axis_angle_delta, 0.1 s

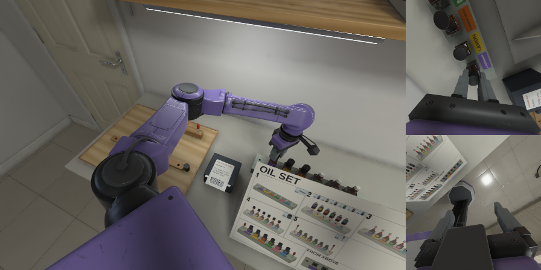R 310 -280 1242, 0 0 -100, 0 -100 0, 94. L 552 190 968, 0 0 -100, -99 17 0, 24. Base. Head 53 50. Camera 96 61 1539, 39 51 -77, 80 -60 0

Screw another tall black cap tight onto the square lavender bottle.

right position: 0.0 0.0 0.0
left position: 0.0 0.0 -0.4; rotation: 0.00 0.02 1.00 0.9; gripper: 1.4
base: 0.0 0.0 0.0
head: -0.1 0.0
